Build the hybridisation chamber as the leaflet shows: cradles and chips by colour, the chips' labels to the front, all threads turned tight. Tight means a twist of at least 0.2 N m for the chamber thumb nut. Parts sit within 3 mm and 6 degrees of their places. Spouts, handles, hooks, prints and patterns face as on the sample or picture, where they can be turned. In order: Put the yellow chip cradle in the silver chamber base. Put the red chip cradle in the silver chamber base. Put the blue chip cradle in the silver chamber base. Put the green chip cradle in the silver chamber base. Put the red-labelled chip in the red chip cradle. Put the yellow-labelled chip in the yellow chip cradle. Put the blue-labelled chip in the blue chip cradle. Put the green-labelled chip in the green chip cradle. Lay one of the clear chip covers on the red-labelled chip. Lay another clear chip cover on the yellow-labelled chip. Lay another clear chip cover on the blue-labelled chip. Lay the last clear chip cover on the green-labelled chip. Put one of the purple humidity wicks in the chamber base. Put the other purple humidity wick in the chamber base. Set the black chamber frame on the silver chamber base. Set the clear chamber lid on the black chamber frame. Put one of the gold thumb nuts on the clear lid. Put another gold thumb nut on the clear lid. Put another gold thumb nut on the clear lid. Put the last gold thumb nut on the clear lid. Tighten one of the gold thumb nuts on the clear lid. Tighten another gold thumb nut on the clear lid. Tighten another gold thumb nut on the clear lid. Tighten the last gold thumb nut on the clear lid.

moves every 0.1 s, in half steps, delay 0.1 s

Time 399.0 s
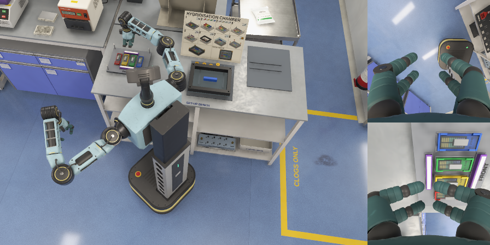C561 R418883610500600500487500401012t519486609i519514610m481514610r481486609e481840567 L346871437500600500569500573038t519527631i519473631m481473631r481527631e369836366

Rt500487514i500512513m500512513r500488514
Rt500470522i500531522m500531522r500469522
Rt500458519i500544519m500544519r500456519
Rt500464509i500540510m500540510r500460510
Ri500524502m500524502r500476502
Rt500489499i500513499m500513499r500487499
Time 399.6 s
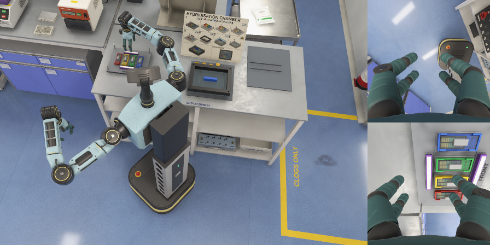C561 R418884610500600500487500401092t519445633i519553632m481553632r481447632e481840567 L346871437500600500569500573038t519527631i519473631m481473631r481527631e369836366

Rt500495499
hold
R506498495t500511500i500489500m500489500r500511500
R517498488
R531500476t500511499i500489499m500489499
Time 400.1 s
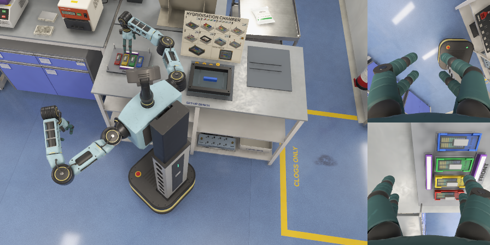C561 R418883610500600500487500401111t518437632i519564632m481564632r481436632e481840567 L346871437500600500569500573038t519527631i519473631m481473631r481527631e369836366

R548500464t500510499i500491499m500491499r500509499
R560500455t500511499i500490499m500490499r500510499
R562498452t500512500i500488500m500489500r500510500
R557498455t500512500i500488500m500488500r500511500
R545500464t500513500i500488500m500488500r500512500
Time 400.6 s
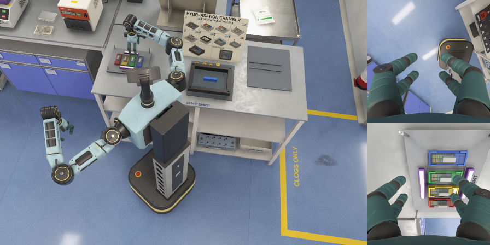C561 R427883603500600500487500401075t519456631i519547631m481547631r481453631e495843569 L346871437500600500569500573038t519527631i519473631m481473631r481527631e369837366

R531500476t500512500i500488500m500488500r500511500
Rt500505500i500488500m500488500r500511500
Rt500505500i500495500m500494500r500511500
Ri500495500m500495500r500505500
Rt500501500i500499500m500499500
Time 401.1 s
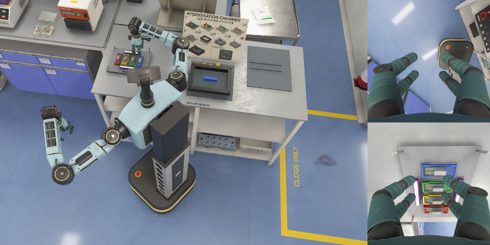C561 R433884598500600500487500401045t519470631i519531631m481531631r481468631e503843569 L346871437500600500569500573038t519527631i519473631m481473631r481527631e369836366

Rt500504500i500493499m500493499r500505499
Rt500501500i500499500m500499500r500501500
Rt500504499i500494499m500494499r500506499 B500500495
Rt500499500i500500501m500500501r500501500 B500500487
Rt500499500m500500501 B500500477
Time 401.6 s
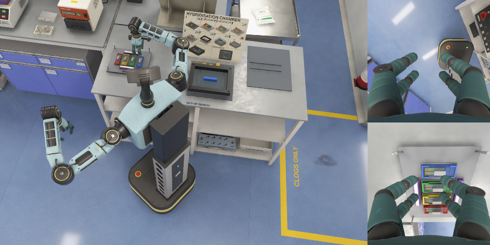C561 R434884598500600500487500401037t519474631i519527631m481527631r481473631e503843569 L346871437500600500569500572038t519527631i519473631m481473631r481527631e369836367

Ri500501500m500501500r500499500 B500500468
B500500460
Rr500499500 B501500452
B501499444
B500499438
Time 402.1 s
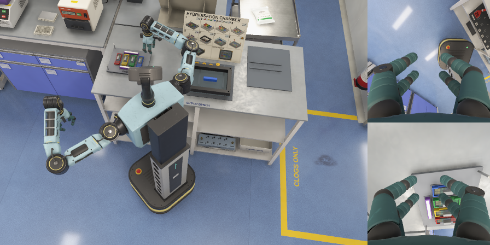C561 R455883602500600500474500404038t519473631i519527631m481527631r481474631e519843564 L346871454500600500578500563038t519527631i519473631m481473631r481527631e359836381

B500500433
B501500428
B501500424
B500500421
B500500420
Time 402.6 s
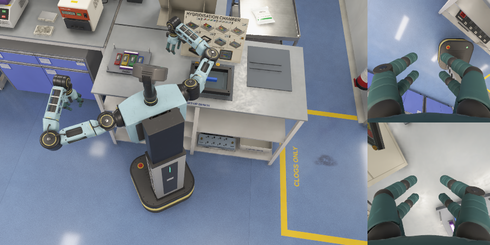C561 R496883601500600500449500414038t519473631i519527631m481527631r481473631e549843547 L353871487500600500592500540038t519527631i519473631m481473631r481527631e346836413

B501499420
B501499421
B501500423
B500500426
B500500430
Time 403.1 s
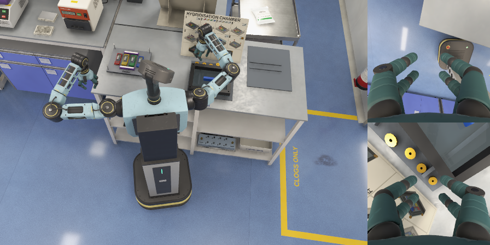C561 R542884587499600500426499433038t519473631i519527631m481527631r481473631e575843520 L371871521500600500599500511038t519527631i519473631m481473631r481527631e342836453

B500500435
B501500442
B501499449
B501499456
B500500464
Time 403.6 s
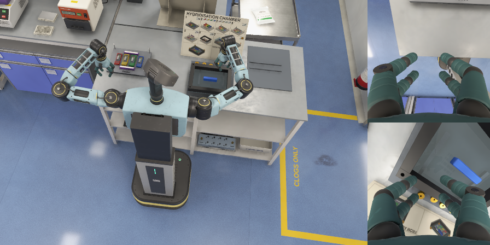C561 R573884567499600500412500453038t519473631i519527631m481527631r481473631e590843493 L391871543500600500599500487038t519527631i519473631m481473631r481527631e347836484

B500500473
B500500482
B500500491
hold
hold
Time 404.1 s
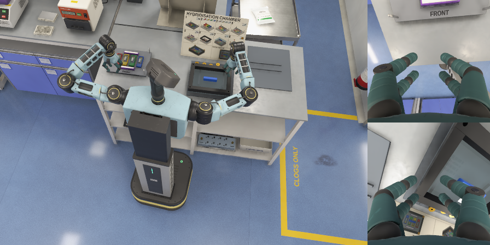C561 R584884556499600500408500461038t519473631i519527631m481527631r481473631e594843482 L401871550500600500597500478038t519527631i519473631m481473631r481527631e351836495

hold
R500498497
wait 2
R499496494 L516500499
R499494492 L537502501
R498492489 L569504502
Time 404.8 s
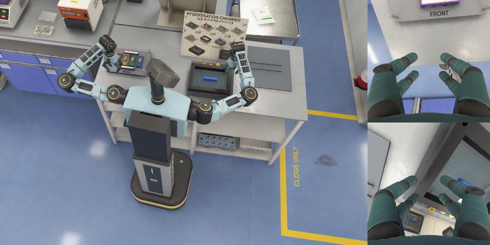C561 R584883557500600500408500461038t519473631i519527631m481527631r481473631e594843482 L401871550500600500598500478038t519527631i519473631m481473631r481527631e351836495

R497492488 L595506504500498500500
R497494488500504500500 L619508505
R497494488500510500500 L634510506
R500496487500516500500 L639510505501498498500e568452602
R500498487500520500500 L642510505501496498500e585450603
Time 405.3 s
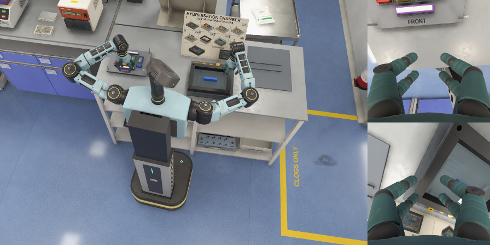C561 R583882554500600500407500463038t519473631i519527631m481527631r481473631e595843480 L421873552499600500598501478038t519527631i519473631m481473631r481527631e358829510

R497500488500524500500 L642508505
R497500488500524500500 L642510505500496497500
R496500489500526500500 L644510506500496497500
R497502490500528500500 L644510506501496496500
R499502492500528500500 L644510506502496497500e628480562
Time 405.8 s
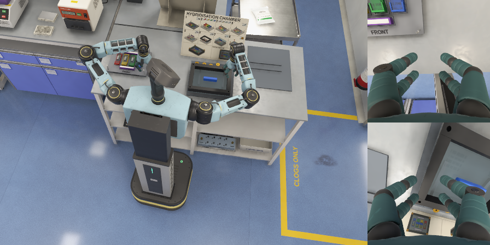C561 R583882552500600500402500479038t519473631i519527631m481527631r481473631e596843478 L451875554499600499598501481038t519527631i519473631m481473631r481527631e379820531

R498504493500528500500 L644510506502496497500
R496504492500526500500 L641510507501496498500
R496506492500524500500 L641510507501496498500
R498506493500522500500 L641510507502496497500
R496508495500522500500 L641510507502496497500
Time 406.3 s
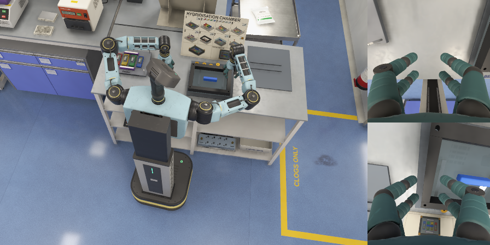C561 R583883551500600500400500499038t519473631i519527631m481527631r481473631e596844477 L482877556499600499599501484038t519527631i519473631m481473631r481527631e407818542

R496508495500520500500 L641510507502496497500
R496510495500516500500 L638514507
R498510496 L628524507502496497500
R498512496 L609534505
R497512498 L573540503
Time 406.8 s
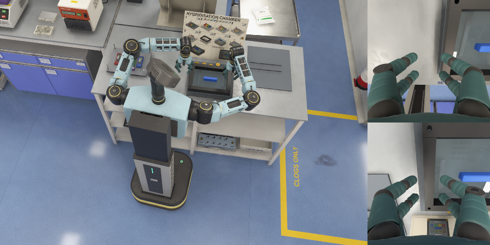C561 R583886550500600500401500512038t519473631i519527631m481527631r481473631e596844476 L512881557499600499599501486038t519527631i519473631m481473631r481527631e437822542

R497510498 L539540502
R496506499 L512530501
hold
R497500498
L498500499
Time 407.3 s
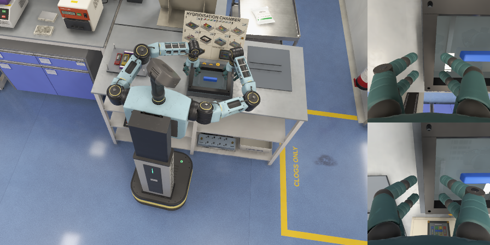C561 R583888550500600500401500513038t519473631i519527631m481527631r481473631e596845476 L521888558500600500599500487038t519527631i519473631m481473631r481527631e447826539

hold
hold
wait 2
R496498499 L496498499
R494496498
hold
